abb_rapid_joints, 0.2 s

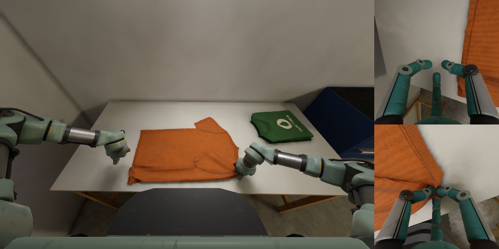R joints 48 55 -86 108 -149 83 5, 374 -293 823, 1 -1 -100, -86 -51 0, 4, tips 0 -11 145, 8 3 143, -10 5 144. L joints 89 48 -134 110 -153 79 -1, 449 380 896, 21 37 -91, 53 -82 -21, 23, tips 0 20 147, 17 -10 146, -17 -10 147. Torso joints 505. Base. Head 0 48. Camera 105 0 1538, 67 0 -74, 0 -100 0
T_ROB_R: MoveAbsJ [47.5,54.7,-85.5,108.4,-148.6,82.9,5.1], vmax, fine, tool0;
T_ROB_R: g_MoveTo 4.4;
T_ROB_R: Set_thumb [0.0,-11.4,144.7];
T_ROB_R: Set_index [7.9,3.3,142.7];
T_ROB_R: Set_middle [-9.6,4.8,143.8];
T_ROB_L: MoveAbsJ [88.6,48.2,-133.7,110.2,-153.2,79.4,-1.2], vmax, fine, tool0;
T_ROB_L: g_MoveTo 23.5;
T_ROB_L: Set_thumb [0.0,20.0,146.8];
T_ROB_L: Set_index [16.9,-9.6,146.5];
T_ROB_L: Set_middle [-17.2,-9.7,146.5];
Set_torso [504.5];
Set_base [0.0,0.0,0.0];
Set_head [0.0,47.9];

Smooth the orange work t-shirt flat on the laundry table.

T_ROB_R: g_MoveTo 9.0;
T_ROB_R: Set_thumb [0.0,6.4,133.5];
T_ROB_R: Set_index [-13.1,-7.7,127.2];
T_ROB_R: Set_middle [13.7,-7.4,127.2];
T_ROB_L: MoveAbsJ [90.2,48.7,-133.6,110.5,-151.9,79.9,-2.8], vmax, fine, tool0;
T_ROB_L: Set_thumb [0.0,20.5,146.7];
T_ROB_L: Set_index [17.6,-10.0,147.1];
T_ROB_L: Set_middle [-17.2,-9.5,146.6];
